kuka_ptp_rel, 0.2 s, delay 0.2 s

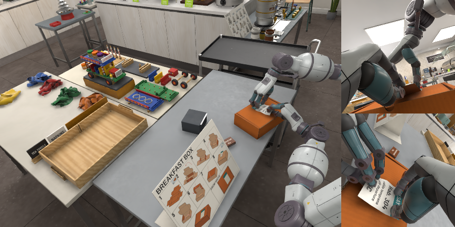R joints 86 17 -59 87 75 -73 -37, 739 138 102, 10 1 -99, -3 100 1, 25, tips 21 35 153, 30 80 154, 6 81 154. L joints 43 43 -57 126 -63 -72 100, 655 135 111, 90 2 -43, -41 -24 -88, 0, tips 22 -45 152, 30 -59 153, 5 -61 154. Torso joints 439. Base. Camera 29 1009 959, 70 -31 -64, -49 -87 -11

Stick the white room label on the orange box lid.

R: GRIP(25.8)
L: PTP_REL {A1 0.11, A2 0.08, A3 0.23, A4 0.24, A5 0.36, A6 0.05, A7 -0.29}
L: GRIP(0.2)
L: SET_thumb({thumb_x 0.0, thumb_y 2.1, thumb_z 0.5})
L: SET_index({index_x -0.1, index_y -1.5, index_z 0.6})
L: SET_middle({middle_x 0.0, middle_y -1.5, middle_z 0.5})
